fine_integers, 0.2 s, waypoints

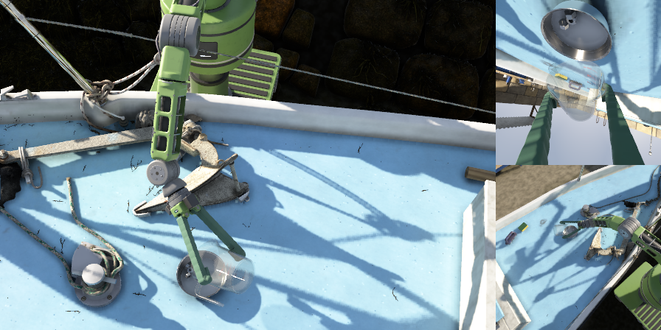R 985 289 145, 61 70 -38, -79 49 -37, 122. Camera 1634 431 1747, -53 -8 -85, -22 97 5
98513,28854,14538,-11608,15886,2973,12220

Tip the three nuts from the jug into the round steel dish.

98713,28738,14661,-11234,16157,3212,9989
